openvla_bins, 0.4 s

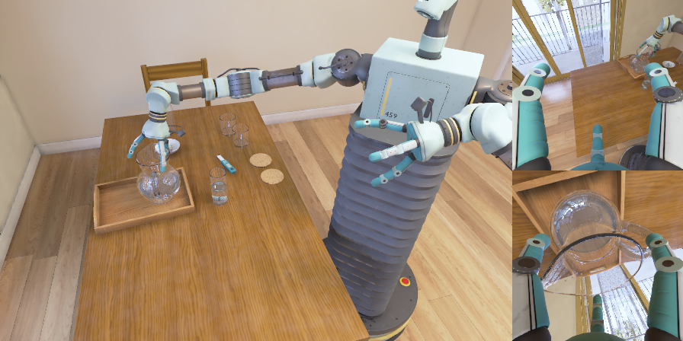R -377 -46 1313, -22 88 42, -36 33 -87, 142, tips 0 -82 146, 71 41 146, -71 41 147. L 259 -36 809, -94 28 21, -16 -88 45, 142, tips 0 82 147, 71 -41 147, -71 -41 147. Camera 1012, 0 -77 -64

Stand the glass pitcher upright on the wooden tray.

149 87 108 128 128 128 255 128 128 128 128 128 128 128 128 128 128 128 128 128 128 128 255 128 128 128 128 128 128 128 128 128
